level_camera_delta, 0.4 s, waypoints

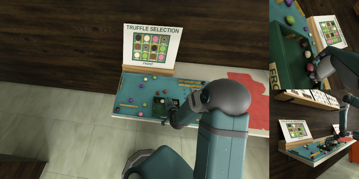R 252 761 353, 34 86 39, -30 -29 91, 19, tips 15 23 124, 15 71 125, 7 43 73. Base. Head 55 58. Camera 797, 0 85 53, 100 0 0

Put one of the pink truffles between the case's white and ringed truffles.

R502498498512526540499t500500500i500500500m500500501 B500500500 E499500
